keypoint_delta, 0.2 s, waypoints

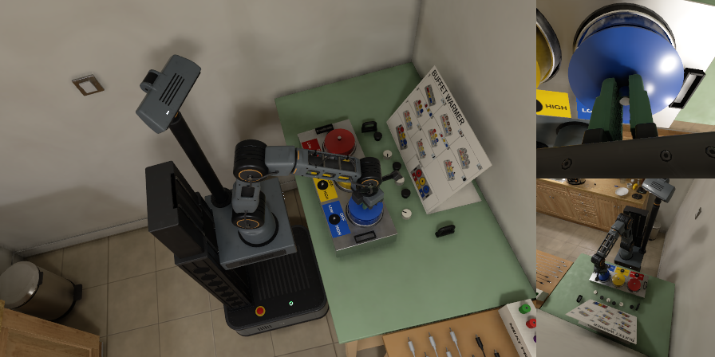R 107 1232 592, -1 100 0, 54 1 -84, 11. Base. Camera 2240, -15 86 49, 98 17 0

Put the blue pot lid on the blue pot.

R500507500506500491494500509 B500500500
